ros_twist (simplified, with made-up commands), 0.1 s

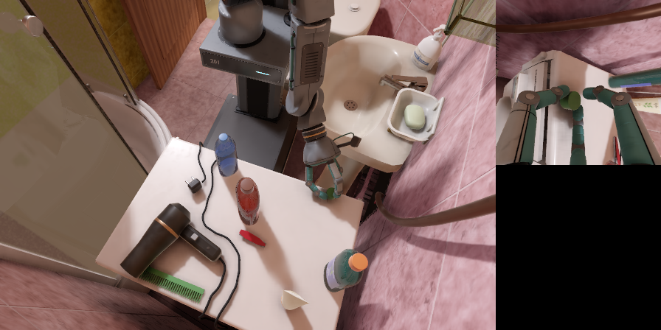R 523 426 31, 60 55 -57, 80 -44 41, 27, tips 0 -24 146, 14 8 144, -20 11 146. Camera 876 327 741, -44 -18 -88, -34 94 -2

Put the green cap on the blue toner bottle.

twist: {linear: {x: -0.008, y: -0.092, z: 0.135}, angular: {x: -0.07, y: 0.03, z: 0.46}}
gripper: {position: 0.011}
thumb: {thumb_x: 0.000, thumb_y: 0.000, thumb_z: 0.000}
index: {index_x: -0.019, index_y: -0.005, index_z: -0.003}
middle: {middle_x: 0.017, middle_y: -0.009, middle_z: -0.009}
